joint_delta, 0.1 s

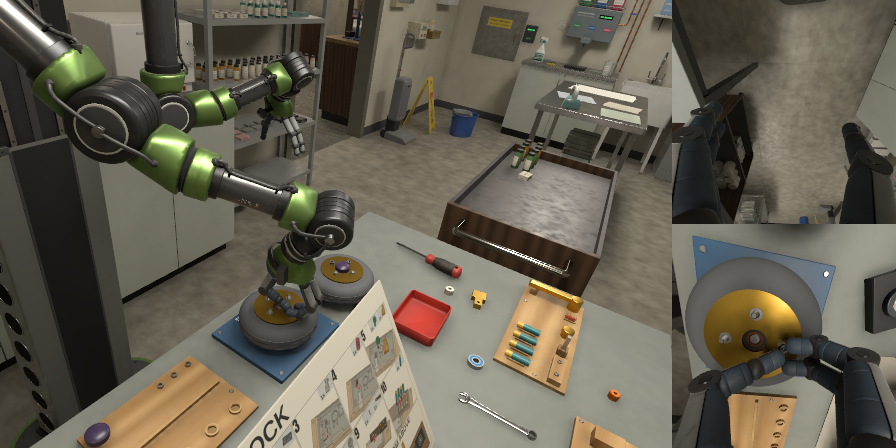R joints -29 38 36 14 -108 20, 528 60 77, 5 4 -100, 99 16 5, 0, tips 0 -8 128, 12 10 131, -12 4 129. L joints 63 -8 118 -43 -111 -86, 166 550 193, 4 13 -99, -98 17 -1, 126, tips 0 75 145, 12 -74 147, -12 -74 147. Torso joints 845. Base. Camera 837 -486 648, -35 79 -50, 88 46 12

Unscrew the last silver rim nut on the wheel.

R455529448277505174500t500504498i500494497 L500500501500499499500 B500500500
